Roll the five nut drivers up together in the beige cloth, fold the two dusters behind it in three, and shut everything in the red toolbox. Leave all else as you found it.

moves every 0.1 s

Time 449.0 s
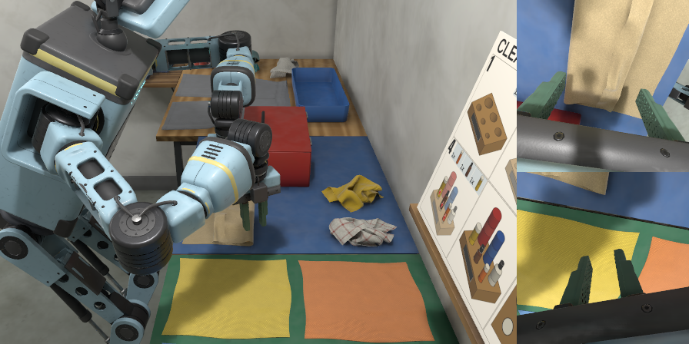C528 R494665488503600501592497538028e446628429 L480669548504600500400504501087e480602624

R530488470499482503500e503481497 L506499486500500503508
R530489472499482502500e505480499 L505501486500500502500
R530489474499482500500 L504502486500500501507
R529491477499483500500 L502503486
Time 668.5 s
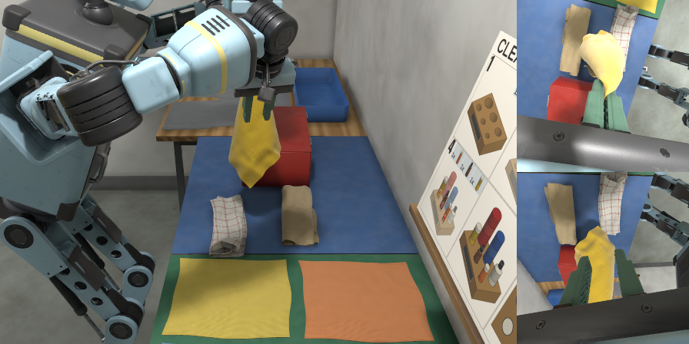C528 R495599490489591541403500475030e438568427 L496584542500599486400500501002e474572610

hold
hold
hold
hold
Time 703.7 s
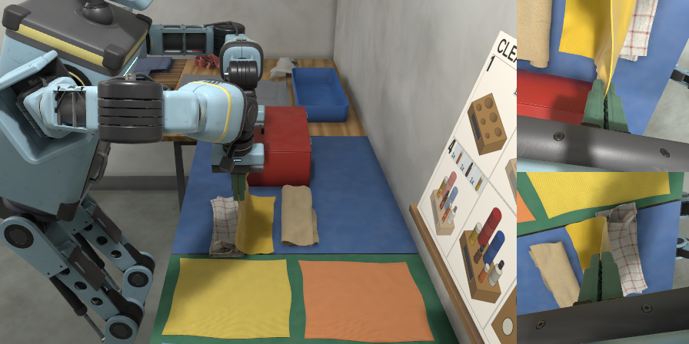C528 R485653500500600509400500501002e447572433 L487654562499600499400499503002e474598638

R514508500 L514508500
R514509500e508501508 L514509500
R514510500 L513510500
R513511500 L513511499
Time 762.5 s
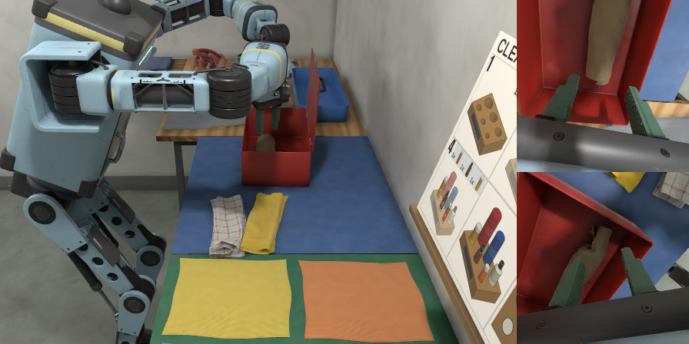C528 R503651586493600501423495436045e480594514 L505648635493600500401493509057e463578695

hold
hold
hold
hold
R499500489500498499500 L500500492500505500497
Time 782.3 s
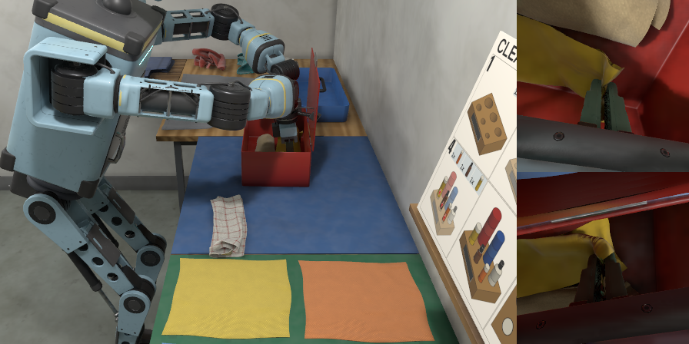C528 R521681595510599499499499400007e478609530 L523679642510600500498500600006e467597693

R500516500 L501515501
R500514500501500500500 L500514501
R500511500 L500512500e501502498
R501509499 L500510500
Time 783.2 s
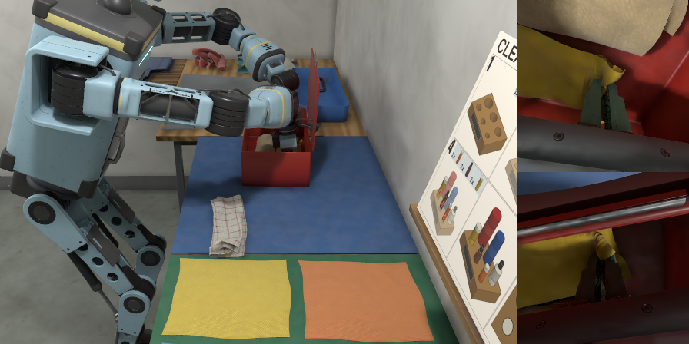C528 R521688595510599500499500400007e477613531 L524686642510599500498500600006e468601691

R500500499500500500504 L500501501499500500505
R500500498500500500511 L500501502499500500512
L500500503
R500499497500500500508 L500499503500500500508
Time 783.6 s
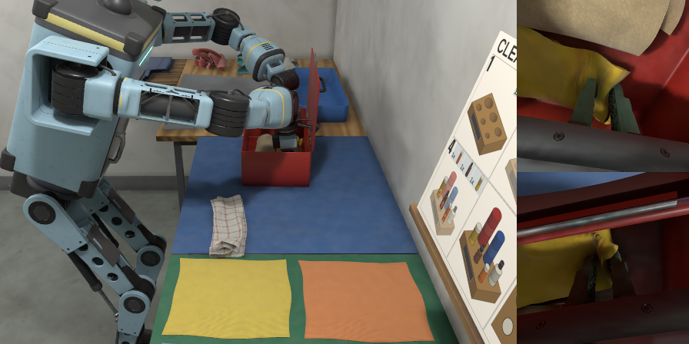C528 R521688594510599500499500400018e477613531 L524687643510599500498501600018e467601692

R500499497 L500499504
R500499497500500500510 L500499504500500500510
R500498498 L500498503
R500497499500500500510 L500497501500500500510
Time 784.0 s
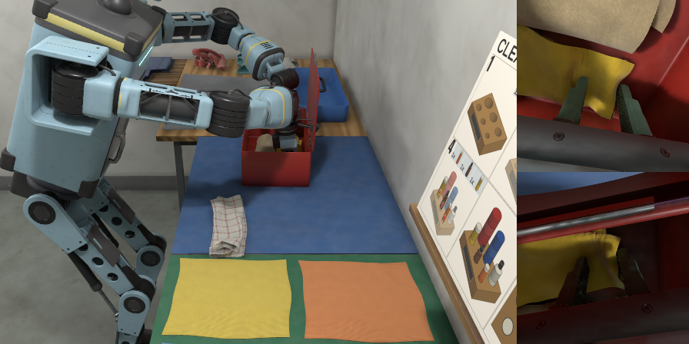C528 R521688593510599500499500400043e478613529 L524686645510599500498501600043e467600693

R500496500 L500496500
R500495500500500500506 L500495500501500500506
R500492500 L500492500
R500488500 L500488500
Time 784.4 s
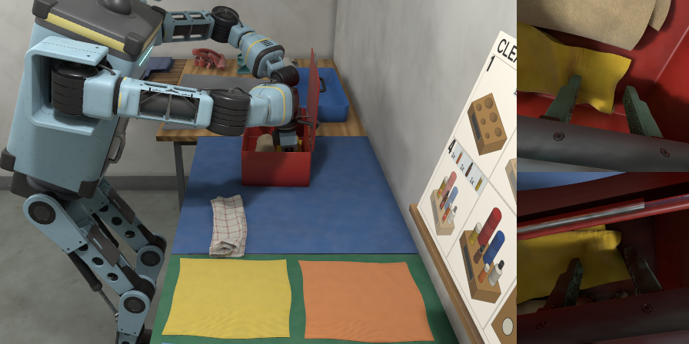C528 R521685593510599500499500400052e478612529 L524683645510599500498500600052e467599693

R500483500 L501482499
R500480501 L501480498
R500487501 L500487499
hold
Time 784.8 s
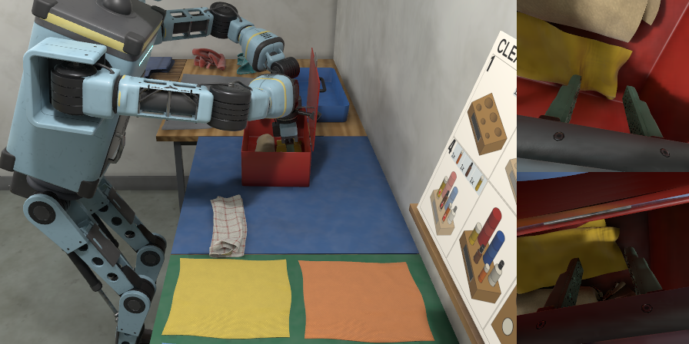C528 R521678593510599500499500400052e479608528 L524677644510599500498500600052e466596694

R500500500 L500500500
hold
R500498500 L500498499
R498492500 L498491499
R497483501 L497483499
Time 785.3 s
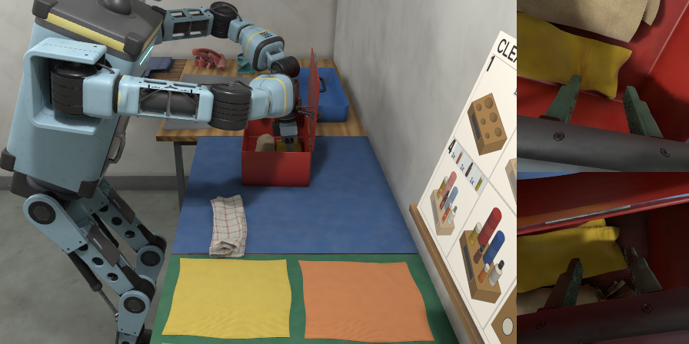C528 R521677593510599500499500400052e479607527 L523675644510599500498500600052e466595694

R496476500 L496476499
R495472500500500500497 L496472498500500500497
R494469497 L494469495
R492468495499500501500 L492468492500500501500e498481501
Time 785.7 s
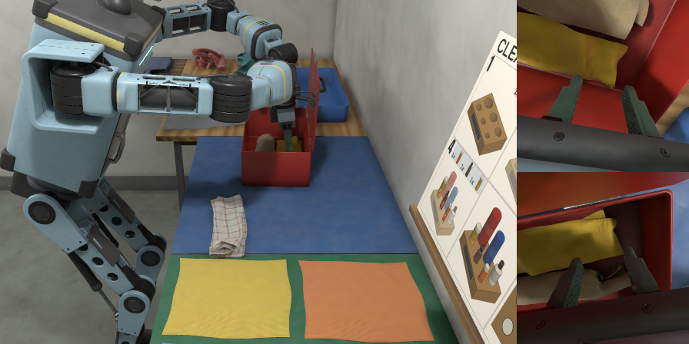C528 R519665593511599500499501400049e480601525 L521664643510599500498500600049e464590697

R489469490499500502500 L489469489
R487470487500500502500 L488470487500500502500
R487473485500500502500 L487472486500500503500
R488476486500500502500 L489475487
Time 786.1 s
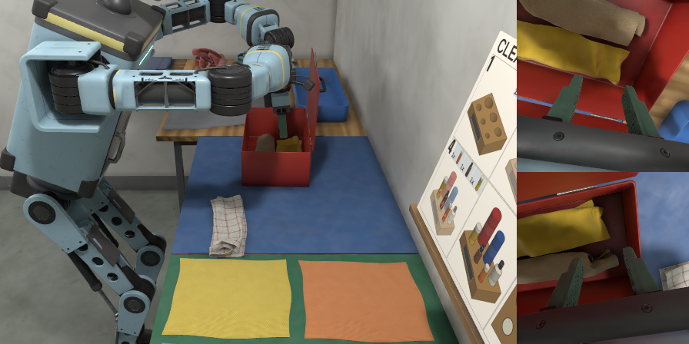C528 R515654589509600500499500400049e481594517 L517652638508600500497500600049e464583696

R493486492 L493485491500500501500
R498495497
hold
hold
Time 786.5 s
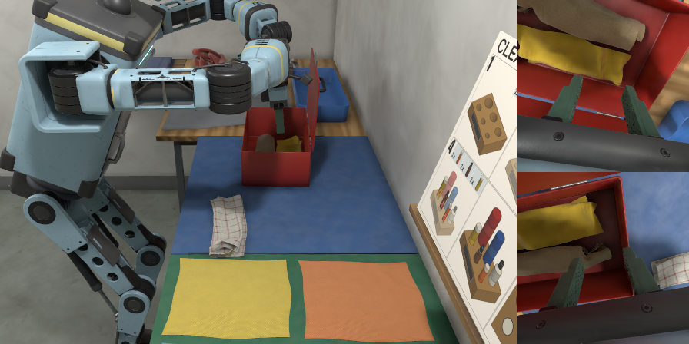C528 R512648586507600500499500400049e480592515 L514647635507600500497500600049e464582695

R495501486500500501500 L494500487
R489501470 L488500473499500501500
R487501461501500501500 L486500464
R487500460501500501500 L485499462500499501500e513494479
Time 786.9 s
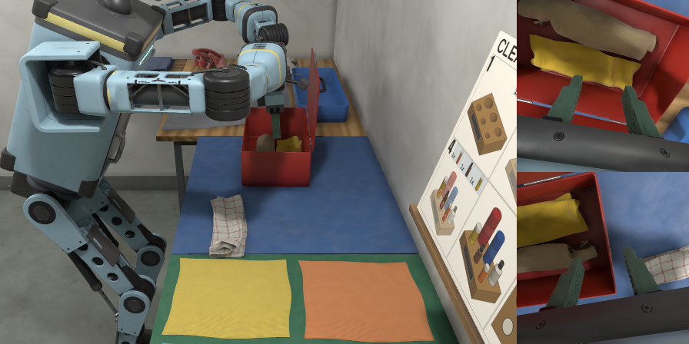C528 R508649576506600501500501400049e479592504 L511647626506600499497501600049e467581691

R486501460 L485500463500499501500
R486501460500500502500 L485500463499500501500
R486501460 L484501463499500502500
R487500460500500502500 L485500464
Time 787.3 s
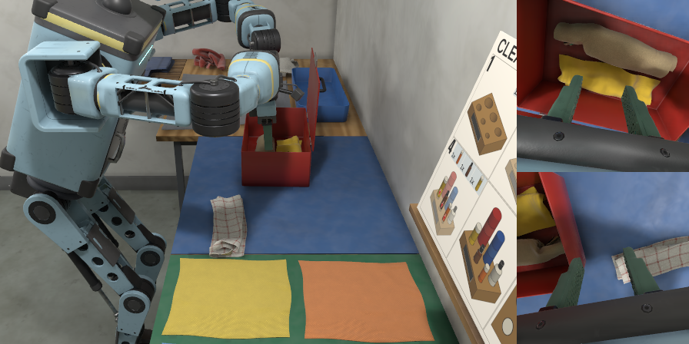C528 R502649559505600501500501400049e474593486 L504647610504600499497501600049e473580681

R486501460501500502500 L485500464499500501500
R486501460 L484500463499500501500
R486502461500500501500e477498465 L484501463e511497471
R486502461500500502500 L485502463499500501500e509497469
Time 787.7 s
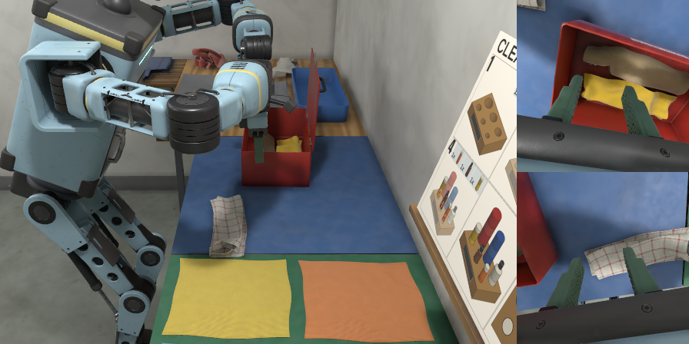C528 R496649542503600502500502400049e465593470 L497647594503600498496502600049e478580669

R486503461 L485503464499499502500
R486505461 L483506463
R485507461501500501500 L483508463
R484509462501500502500 L483510464499500501500
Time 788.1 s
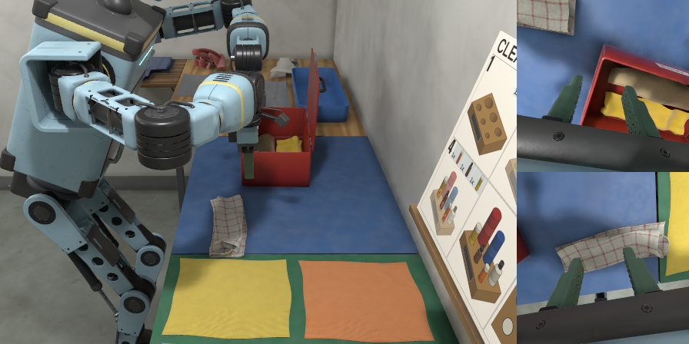C528 R490651525502600503499503400049e452594456 L490650578501600498496502600049e481581654

R485512465 L483514465
R486516468501500501500 L483519467
R487520473 L483525472499499500500
R487523479501500501500 L484529478498499500500e500514478
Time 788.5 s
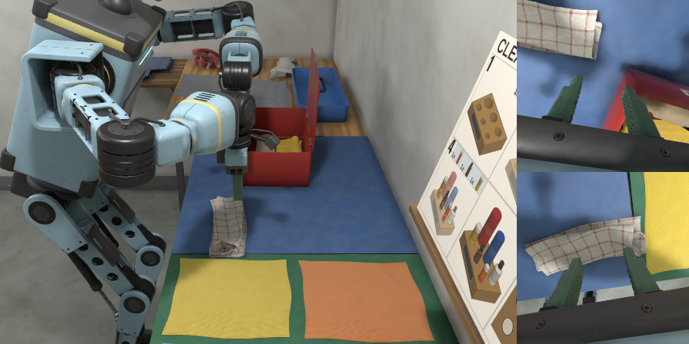C528 R483658511500600505499505400049e439597446 L483658564500600497495503600049e482586641

R489525486 L487531484
R491524491501500500500 L490530488499500500500
R493522494 L491528491
R494518494501500500500 L492523492499500500500
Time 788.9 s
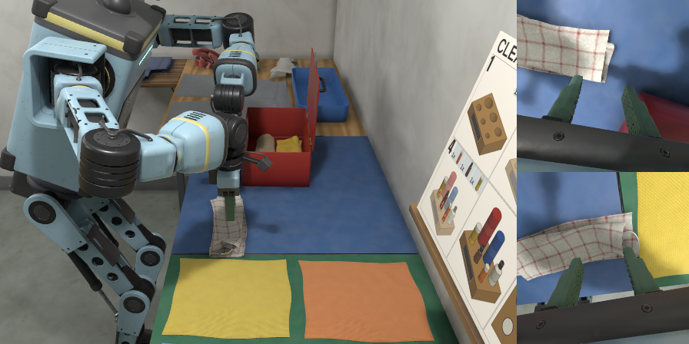C528 R479667506500600506499506400049e433600444 L479669559500600495494505600049e481593634

R495515495 L493518493
R496512496 L495515495
L497509497
R499502500
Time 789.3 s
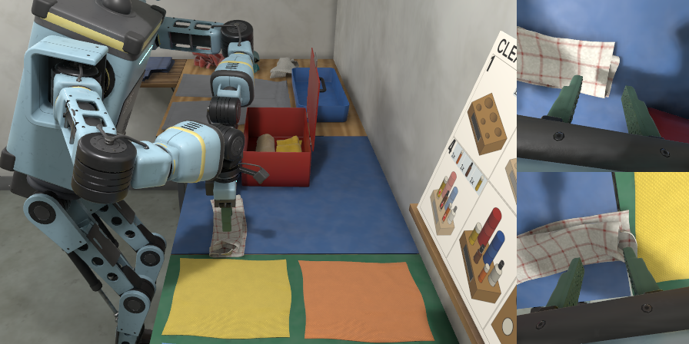C528 R477673504500600506499506400049e431601443 L476677556500600495494505600049e481597631

hold
hold
L500504500500499500500
L501508500
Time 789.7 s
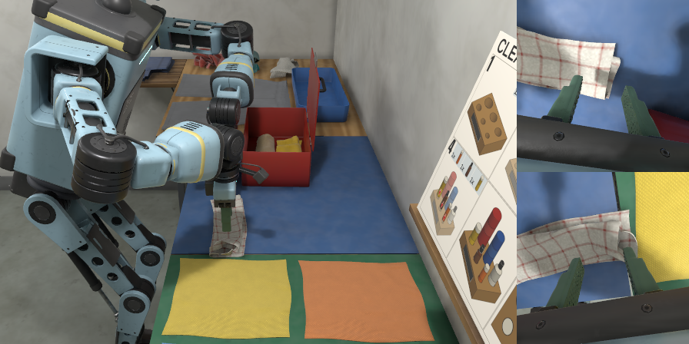C528 R477673504500600506499506400049e430601443 L476678556500600495494505600049e481598631

L501512500
L501513500
L501513500499499500500
L501513499499499500497
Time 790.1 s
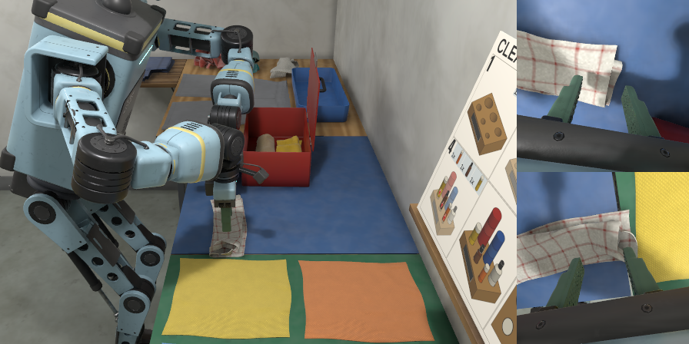C528 R477673504500600506499506400049e431601443 L476684556500600494493506600049e481601631

L501512500
L501511500
L501509500
L500507499
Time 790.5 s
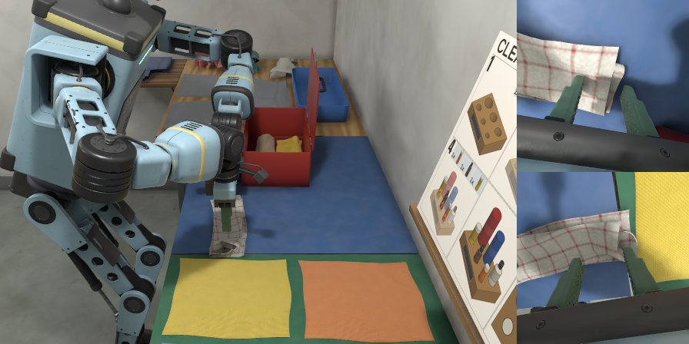C528 R477673504500600506499506400049e431601443 L477688556500600494493506600046e480604630

L500505499
L501504500500499500500
hold
L500501500
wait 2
L500501500
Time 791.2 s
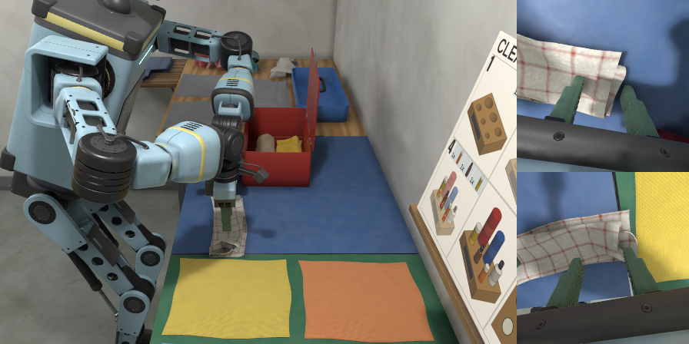C528 R477673504500600506499506400049e431601443 L477689556501600494492506599046e480605630

L500501500500500500495
L500502499
L500501497500500500493
L500501496
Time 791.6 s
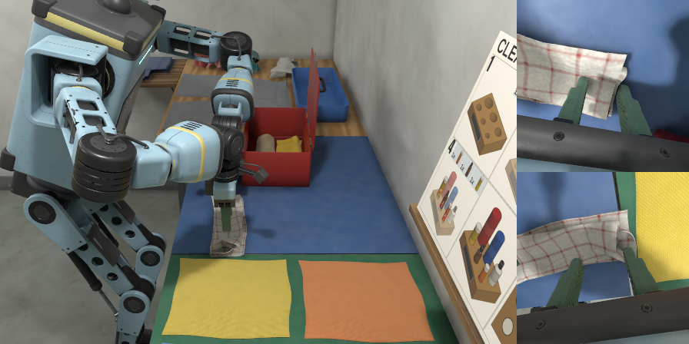C528 R477673505500600506499506400049e431601443 L477689555501600494492506599036e480605629

L500501496499500500493
L500501496
L500501497500500500496
L500501497
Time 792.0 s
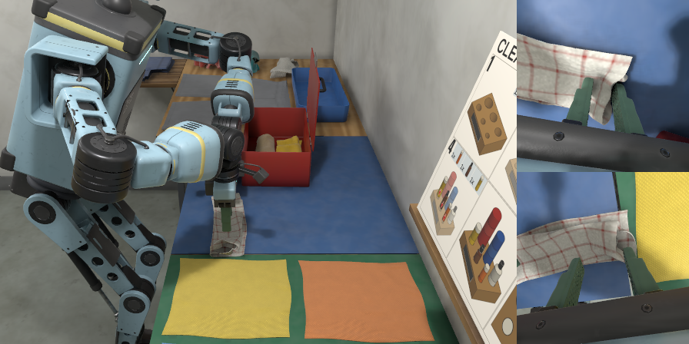C528 R477673505500600506499506400049e431601443 L477689554501600494492506599025e479606628

L501501497500500500494
L501501497
L500501497500500501495
L500501497
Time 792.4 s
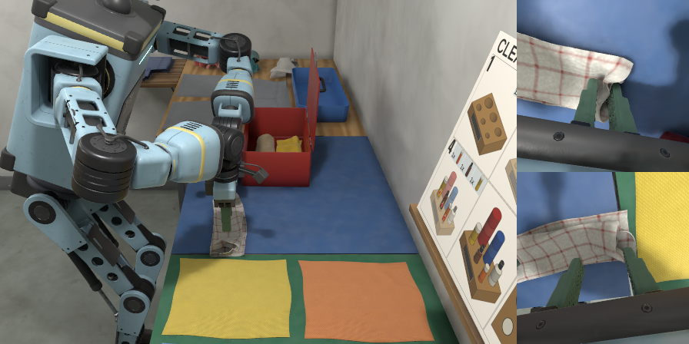C528 R477673504500600506499506400049e431601443 L477689552500600494492506599015e479606627

L500502497500500500495
L500502497
L501502498500500500497
L501502497
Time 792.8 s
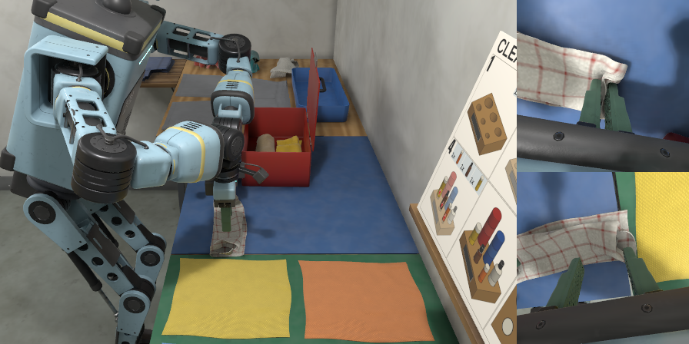C528 R477673504500600506499506400049e431601443 L477689551500600493492507599007e479606626

L501502497
hold
hold
hold
L500502500
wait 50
R500503501 L500500502
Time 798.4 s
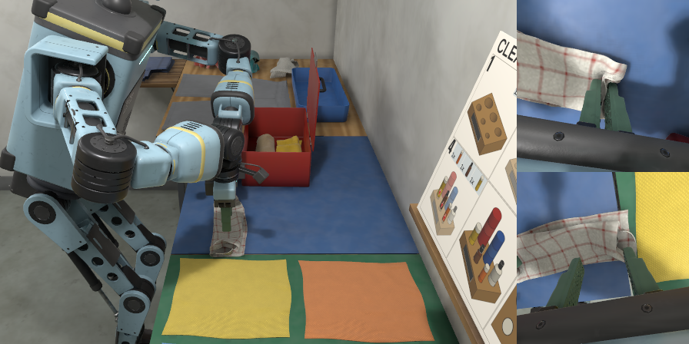C528 R477673504500600506499506400049e431601443 L477689550500600493492507599007e479606625

R500506502 L500498504
R500508502 L500498507
R500509502500500500503 L501498510
R500508502e503500501 L500499511501500500495
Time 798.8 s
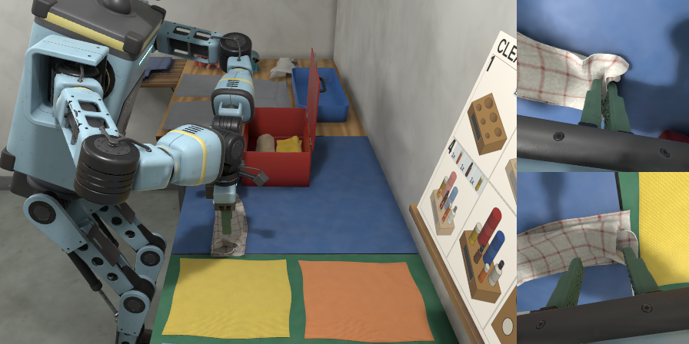C528 R477676505500600506499506400052e432603443 L477688553500600493492507599005e479605628

R500507502e503500501 L500500511
R500506502e502500500 L500500510
R500506502 L500500509
R500504502 L500500507
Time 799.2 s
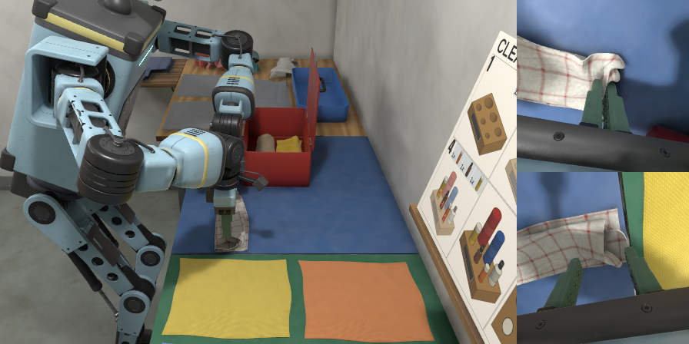C528 R477679506500600506499506400052e433603444 L477688557500600494492506599004e480605632

R500504501 L500500506
hold
R500501500
hold
hold
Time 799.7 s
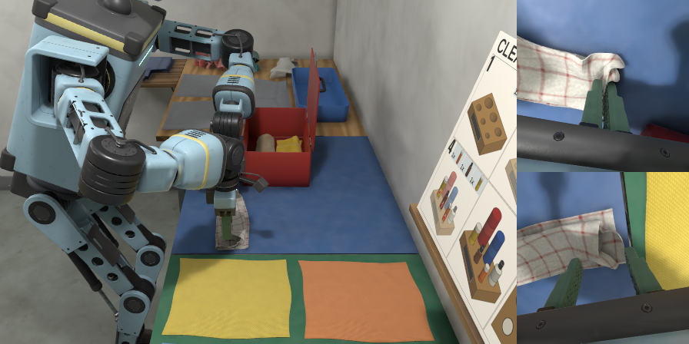C528 R477680506500600506499506400052e433603444 L477688559500600494492506599004e481604633

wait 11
R502504499500499500503
R504508498500498500505
R504512497500498500500
R504513498500498500500
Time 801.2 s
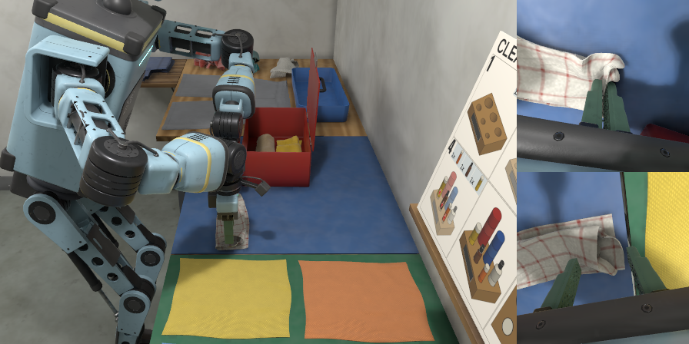C528 R478683506500600506501506400057e434604445 L477688559500600494492506599004e481605633

R503513499
R501512499
R500511499
R500510500
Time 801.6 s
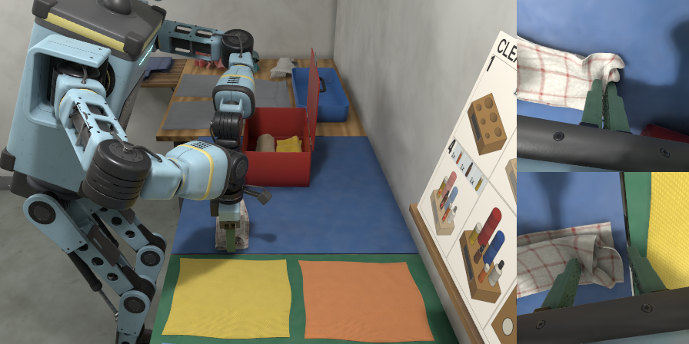C528 R479688505500600506502506400057e435606446 L477688559500600494492506599004e481605633

R500508501
R500505500
hold
R500502500
hold
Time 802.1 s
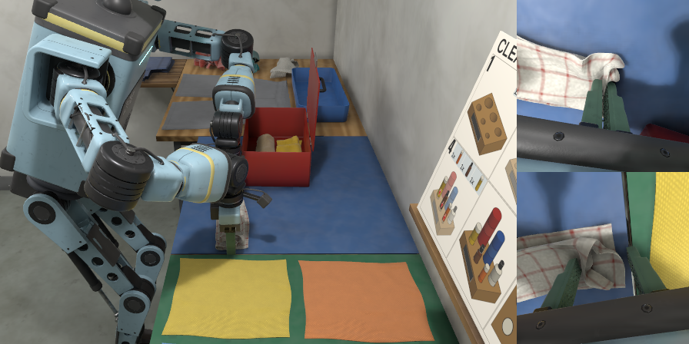C528 R479690505500600506502506400057e435607446 L477688559500600494492506599004e481605633

hold
R500502501500500500506
R500502502500500500511
R500502502
R500502501500500500506
